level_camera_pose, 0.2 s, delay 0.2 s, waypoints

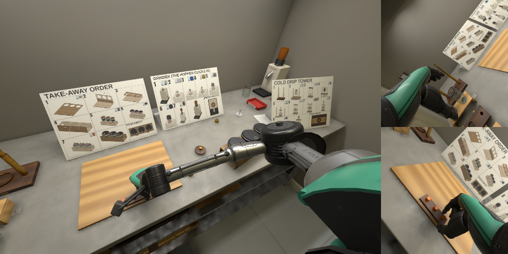R -152 539 268, 1 100 0, -71 1 70, 15, tips 15 26 124, 16 68 125, 6 43 74, -10 40 66, -21 40 60. L -534 329 80, -23 88 41, 6 43 -90, 96, tips 15 10 124, 21 -104 125, 4 -104 125, -12 -105 122, -28 -102 104. Base. Head -26 36. Camera 574, 2 64 77, 100 -4 0
R462635317501600500429501570015t500500500i500500500m500500500r500500500l500500500 L367582270477588541506543410096t500500500i500500500m500500500r500500500l500500500 B500500500 E500500

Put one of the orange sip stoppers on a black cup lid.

R462635317500600502429499570015t499499501i499501500m500500501r500500501l500499500 Lt501499500l500499499 E504501
